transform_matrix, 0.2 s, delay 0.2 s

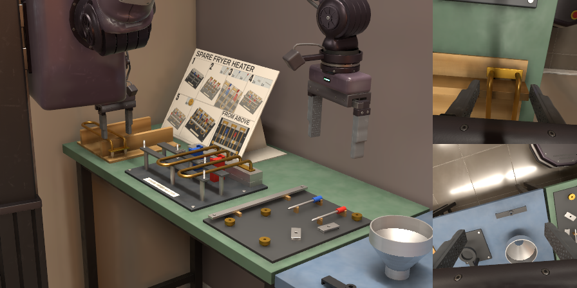R 355 -500 338, 0 0 -100, 0 100 0, 110. L 279 447 83, -1 0 -100, -99 -17 1, 70. Base. Camera -305 -1364 702, 43 84 -33, 89 -45 0
right matrix: -1.000 0.001 -0.003 0.355 0.001 1.000 0.001 -0.500 0.003 0.001 -1.000 0.338; gripper: 0.110
left matrix: 0.170 -0.985 -0.006 0.279 -0.985 -0.170 -0.001 0.447 -0.001 0.006 -1.000 0.083; gripper: 0.070
base: 0.000 0.000 0.000

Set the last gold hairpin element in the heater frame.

right matrix: -1.000 0.001 -0.002 0.355 0.001 1.000 0.001 -0.500 0.002 0.001 -1.000 0.338
left matrix: 0.170 -0.985 -0.004 0.280 -0.985 -0.170 -0.001 0.448 0.000 0.004 -1.000 0.053
